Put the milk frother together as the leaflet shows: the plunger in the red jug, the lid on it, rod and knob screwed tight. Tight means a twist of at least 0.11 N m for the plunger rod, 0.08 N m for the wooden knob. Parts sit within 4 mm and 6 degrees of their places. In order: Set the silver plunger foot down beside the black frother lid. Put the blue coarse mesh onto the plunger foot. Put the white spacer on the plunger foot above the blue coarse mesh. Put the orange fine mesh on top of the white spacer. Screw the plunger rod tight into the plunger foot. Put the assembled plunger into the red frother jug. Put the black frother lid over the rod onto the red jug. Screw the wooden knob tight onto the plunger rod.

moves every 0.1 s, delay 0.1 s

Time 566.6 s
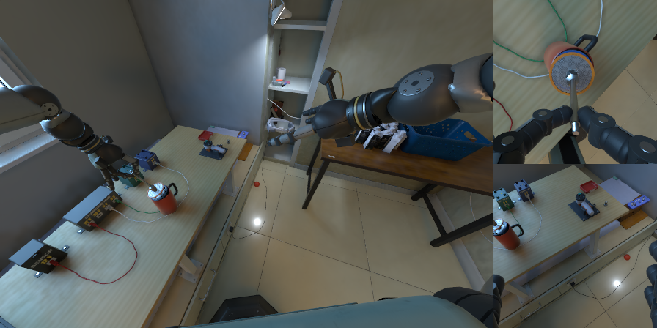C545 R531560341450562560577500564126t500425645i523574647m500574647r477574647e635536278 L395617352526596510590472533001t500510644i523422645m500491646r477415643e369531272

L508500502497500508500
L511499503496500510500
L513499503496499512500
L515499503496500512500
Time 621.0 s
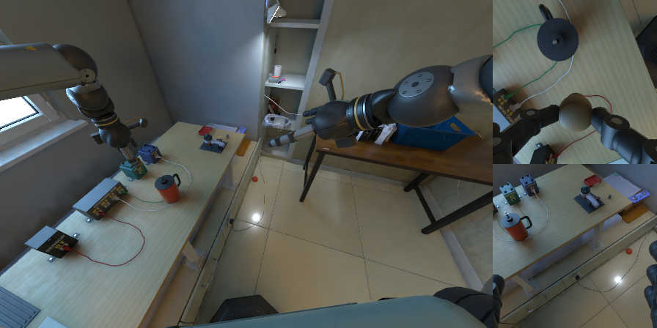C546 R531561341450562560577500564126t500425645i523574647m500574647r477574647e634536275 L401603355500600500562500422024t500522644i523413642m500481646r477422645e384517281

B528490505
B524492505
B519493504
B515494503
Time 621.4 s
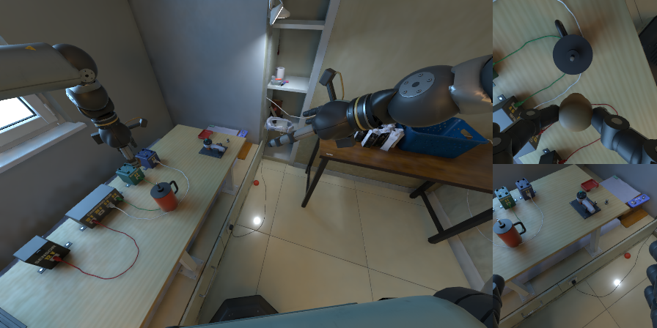C546 R531560341450562560577500564126t500425645i523574647m500574647r477574647e635536276 L401603355500600500562500422024t500522644i523413642m500481646r477422645e384517282

Lm500521492 B511496502
B506498501
hold
hold
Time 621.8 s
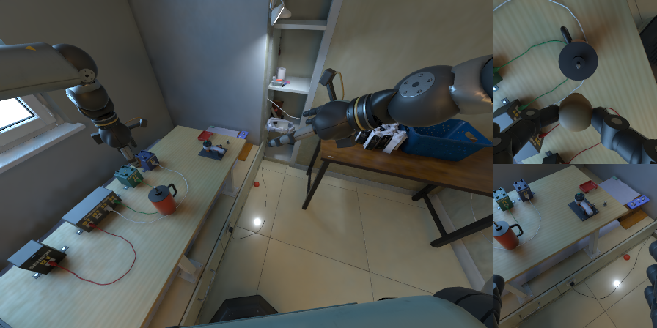C546 R531560340450562560577500564126t500425645i523574647m500574647r477574647e635536277 L401603355500600500562500422024t500522644i523413642m500480646r477422645e384517283

hold
hold
hold
hold
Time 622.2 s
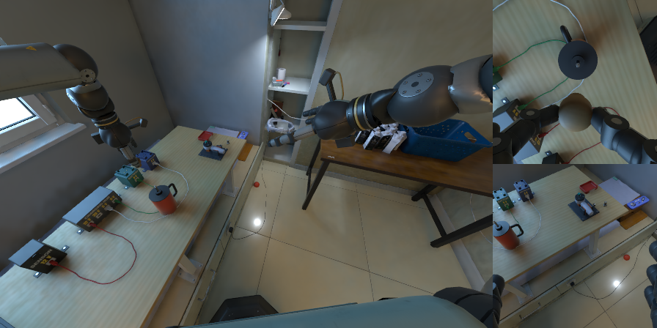C545 R531560341450562560577500564126t500425645i523574647m500574647r477574647e635537278 L401603356500600500562500422024t500522644i523413642m500480646r477422645e384518284

hold
hold
L501509498
L502521499
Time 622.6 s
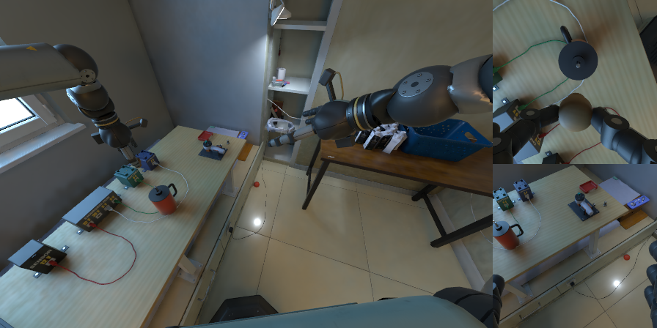C545 R531560341450562560577500564126t500425645i523574647m500574647r477574647e635537278 L401603356500600500562500422024t500522644i523413642m500480646r477422645e384518284

L503533499500501500500
L504538500
L503538499
L503532499e500515507
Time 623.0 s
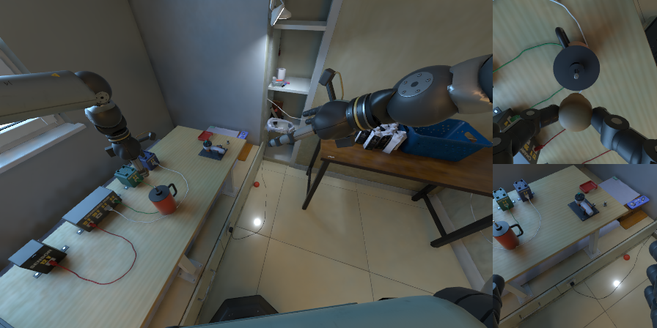C545 R531560341450562560577500564126t500425645i523574647m500574647r477574647e635537278 L403618355500600500562500421024t500522644i523413642m500480646r477422645e383524286

R500499498 L503524498e502509506
L502515498501501500500e501509505
L501508498e499509503
Le500505502
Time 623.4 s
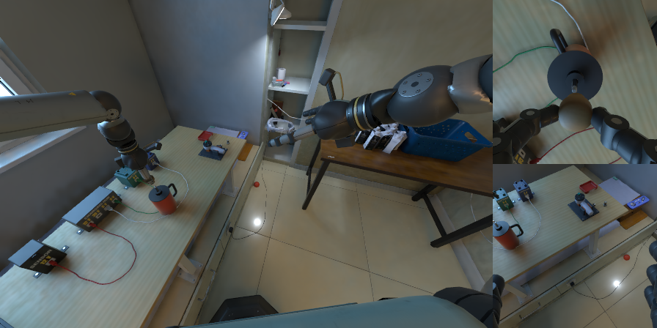C545 R531560341450562560577500564126t500425645i523574647m500574647r477574647e635536278 L404628355500600500561500421024t500522644i523413642m500480646r477422645e382529288

hold
hold
L500504500
L500509500
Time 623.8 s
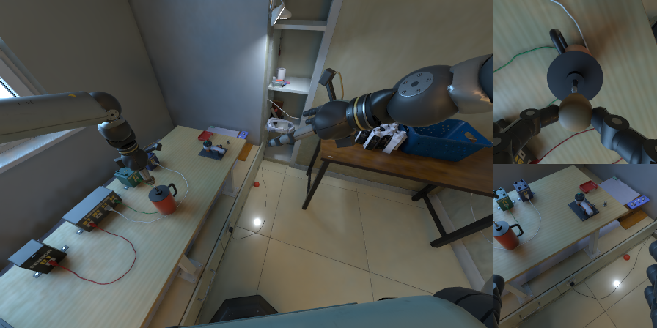C545 R531560341450562560577500564126t500425645i523574647m500574647r477574647e635537278 L404628355500600500561500421024t500522644i523413642m500480646r477422645e382530288

L500510500
L500508500e502508505
L500504499e501508504
hold
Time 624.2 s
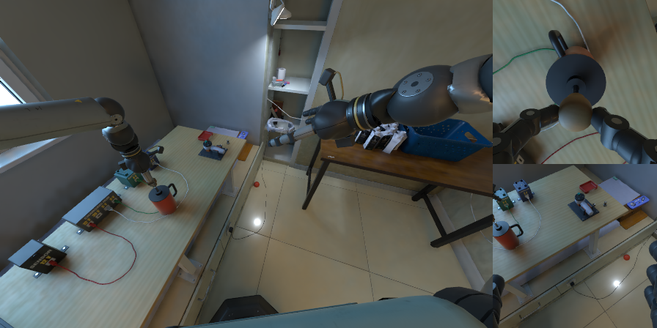C545 R531560341450562560577500564126t500425645i523574647m500574647r477574647e635536278 L404633356500600500561500421024t500522644i523413642m500480646r477422645e382533289

hold
L500499498500500500500
hold
L500500499500500501500
L501501499
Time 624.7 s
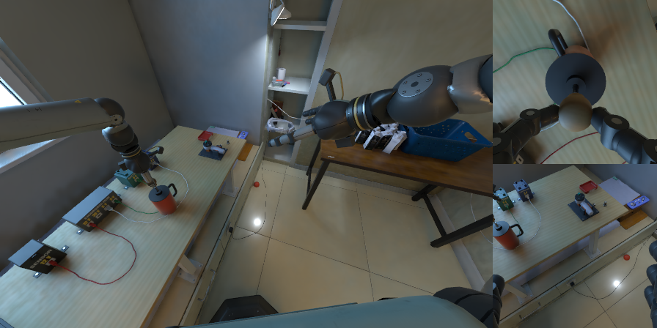C545 R531560341450562560577500564126t500425645i523574647m500574647r477574647e635537278 L404632356500600500561500421024t500522644i523413642m500480646r477422645e382534289

L501501499499500501500
L501501499499500501500
L500502499500500501500
L500503498
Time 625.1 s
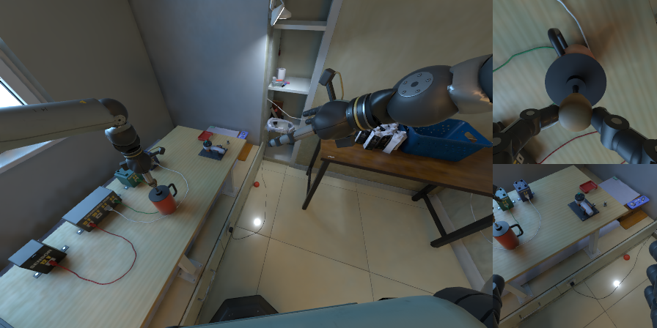C545 R531560341450562560577500564126t500425645i523574647m500574647r477574647e635537278 L404633356498600499561500421024t500522644i523413642m500480646r477422645e383534290

L500503498
L500503499
L500503499
L500503499
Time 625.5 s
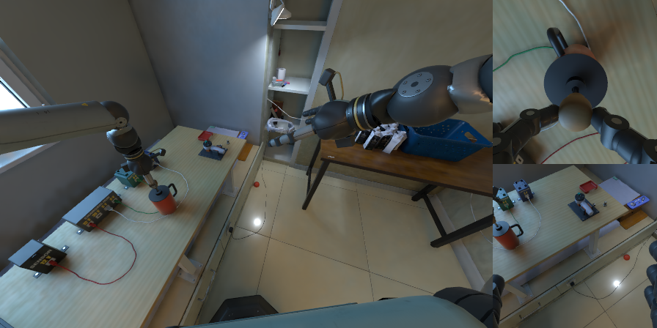C545 R531560341450562560577500564126t500425645i523574647m500574647r477574647e635537278 L404635356498600499561501421024t500522644i523413642m500480646r477422645e383535291

L500502499
hold
L500499499
hold
L500500499
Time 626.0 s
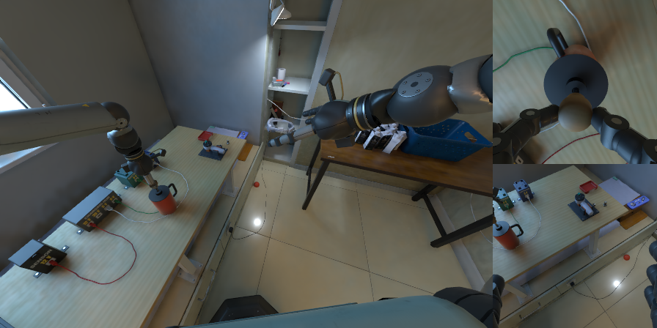C545 R531560341450562560577500564126t500425645i523574647m500574647r477574647e635537278 L404635356498600500561501421024t500522644i523413642m500480646r477422645e383535291

hold
hold
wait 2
L500501498500500499500t500483493m500525490
L500503498500504498500t500482493m500526489
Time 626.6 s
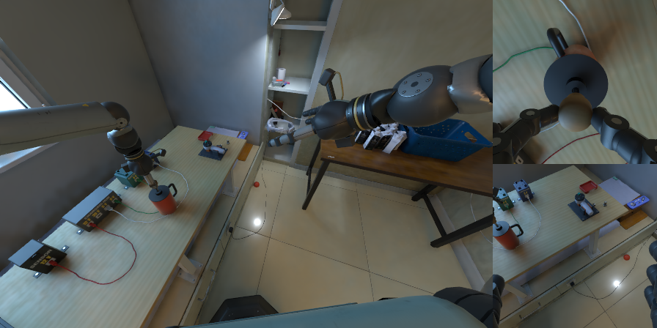C545 R531560341450562560577500564126t500425645i523574647m500574647r477574647e635537278 L404635356498600500561501421024t500522644i523413642m500480646r477422645e383535291

L500504498500523498500
L500505498500542500500e500504501
L500505499500551500500e502503503
L500505499499554500500
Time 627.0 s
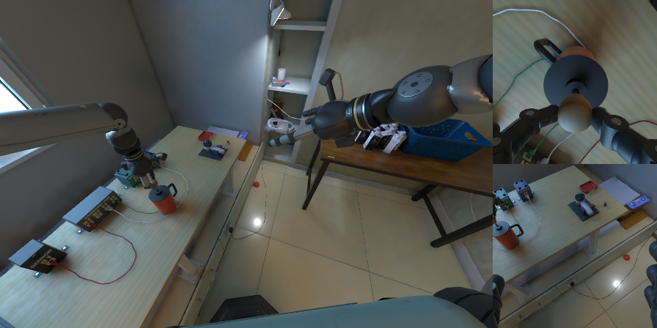C545 R531560341450562560577500564126t500425645i523574647m500574647r477574647e635537278 L404636356500600501524501403023t500522644i523413642m500480646r477422645e382535290

L500505498499555501500e503501503
L500505498500554501500e502501502
L500505498499554500500e501504502
L499505498499553500500e502504503
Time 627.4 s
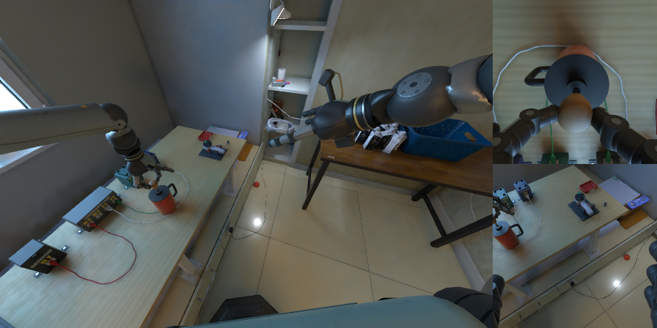C545 R531561341450562560577500564126t500425645i523574647m500574647r477574647e635537278 L404636356500600501445500416023t500522644i523413642m500480646r477422645e382534290

L499505498500553501500e501504502
L500504498500554501500e502501502
L499505498499554501500e502503503
L499505498499554501500e502503503
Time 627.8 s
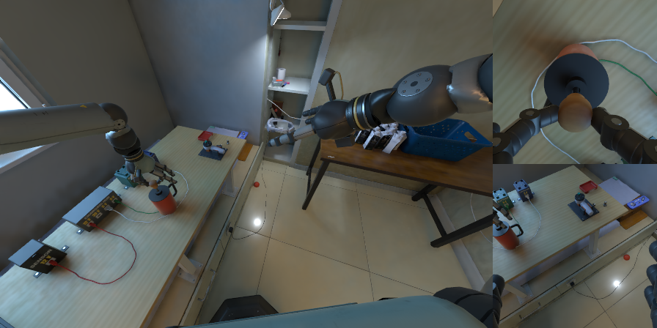C545 R531560341450562560577500564126t500425645i523574647m500574647r477574647e635537278 L404636356500600501402500480023t500522644i523413642m500480646r477422645e382534290

L499505498499554501500e501504502
L499505498500554501500e502501502
L499505498500554501500e501504502
L499504498500554501500e501503502
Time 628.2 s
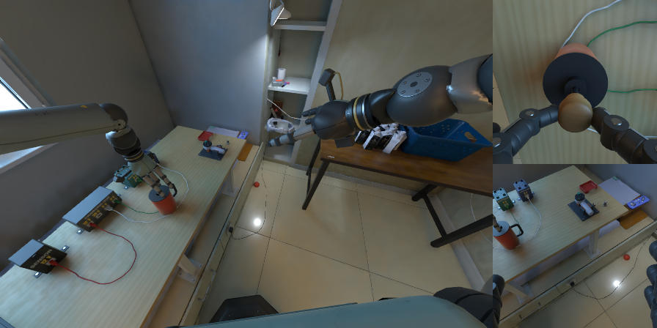C545 R531560341450562560577500564126t500425645i523574647m500574647r477574647e635537278 L404636356500600500418500557023t500522644i523413642m500480646r477422645e382534290

L499504498499554501500e501504502
L499505499500554501500e502503503
L499505499500555501500e501503502
L499504498500554501500e501503502
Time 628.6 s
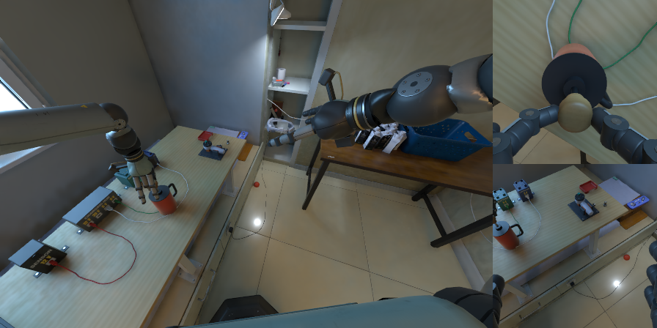C545 R531560341450562560577500564126t500425645i523574647m500574647r477574647e635537278 L404636356500600500484500599023t500522644i523413642m500480646r477422645e382535291

L499504498500554501500e501503502
L499505499500553500500e501501501
L499505499500554500500e501503502
L499504498500555501500e501504502
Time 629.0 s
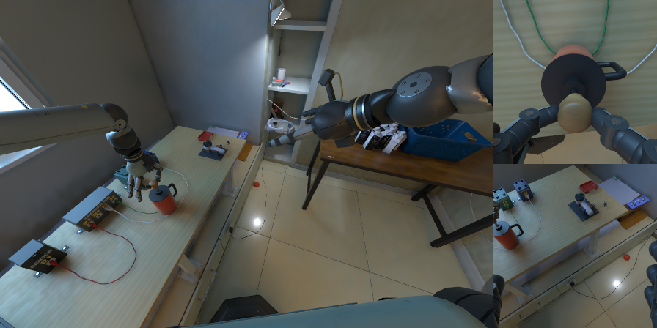C545 R531560341450562560577500564126t500425645i523574647m500574647r477574647e635537278 L404636356500600500560500580023t500522644i523413642m500480646r477422645e382535291

L499504498500554501500e501501501
L499504499500554500500e501501501
L500504499500554500500e502500502
L500504498500550500500
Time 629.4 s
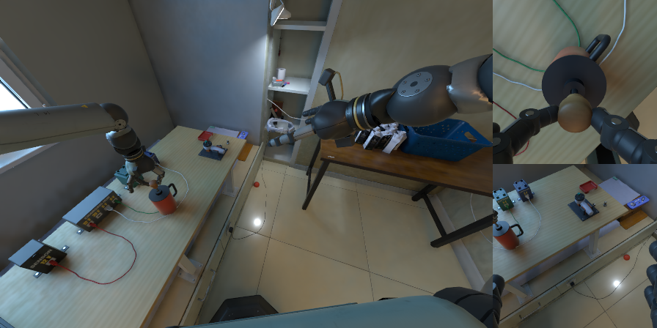C545 R531560341450562560577500564126t500425645i523574647m500574647r477574647e635537278 L404636356500600500599500512023t500522644i523413642m500480646r477422645e383534291

L500504498500532500500
hold
hold
hold
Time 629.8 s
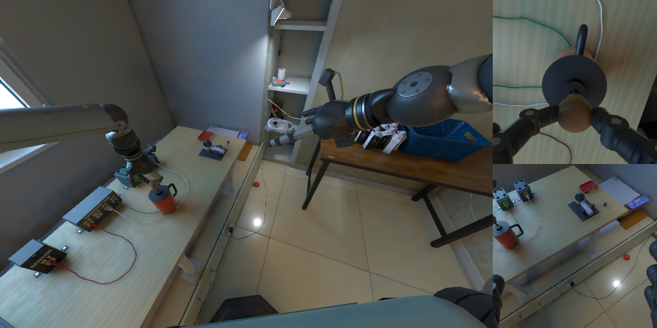C545 R531560341450562560577500564126t500425645i523574647m500574647r477574647e635537278 L404636356500600500597500474023t500522644i523413642m500480646r477422645e383533291

L500501499t500491497m500513496
L500498499t500499500m500501500
L500498499t500501500m500500501
L500498499500496500500m500500499
L500498499500478500500t500501500m500500499
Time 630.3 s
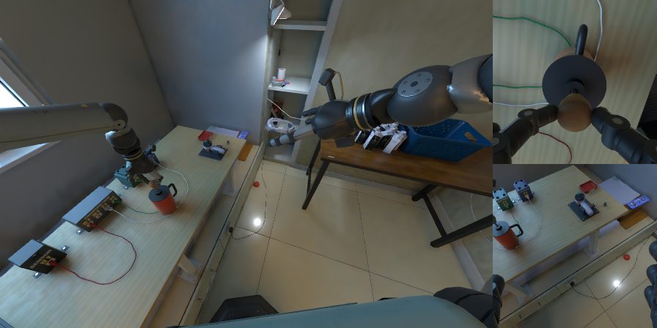C545 R531560341450562560577500564126t500425645i523574647m500574647r477574647e635537278 L404636356500600500597500475027t500523644i523413642m500478647r477422645e383532290

L500499498500459499500m500500499
L500499499500450499500t500505500i500499499m500496500r500498499
L499500499500449500500t500506500i500492494m500494500r500488494
L500500499500447500500i500488491r500483491
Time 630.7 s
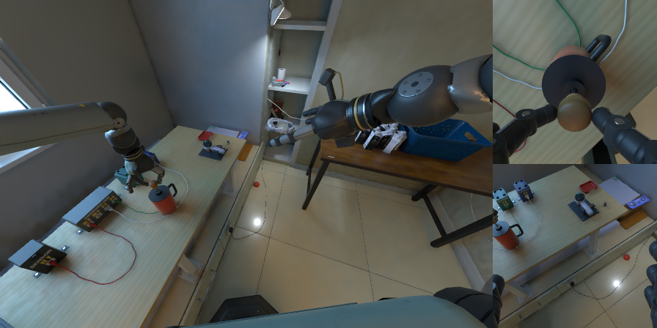C545 R531560341450562560577500564126t500425645i523574647m500574647r477574647e635537278 L404635356500600500594500534032t500526644i523413641m500476646r477421644e382536290

L501500498500447499500i500489492m500497501r500484490
L501499498500448499500i500491493r500489492e499508501
L499499499500448500500r500496496e501504502
L500499499500448500500t500501501i500497497e502500502
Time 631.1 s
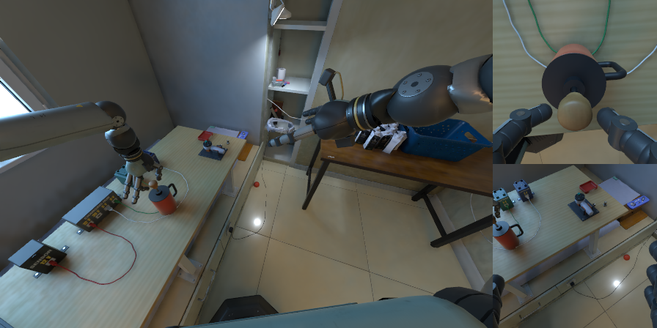C545 R531560341450562560577500564126t500425645i523574647m500574647r477574647e635537278 L404635356500600500541500591040t500530644i523400632m500471647r477404635e380540289

L500500499500449500500i500498498
L500499499500448500500e502501502
L500500499500447499500r500495496e502497501
L501499499501448499500
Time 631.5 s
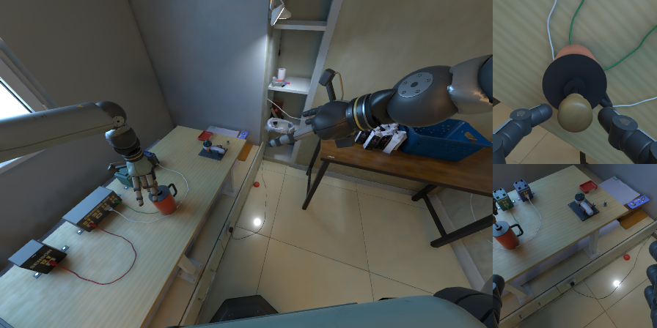C545 R531560341450562560577500564126t500425645i523574647m500574647r477574647e635537278 L404635356500600500464500593041t500531645i523398629m500472647r477406636e380540289

L500499498500448500500e502500502
L499499498500448500500r500496497
L500499500500449500500r500496496e503497502
L500500499500448499500r500496496
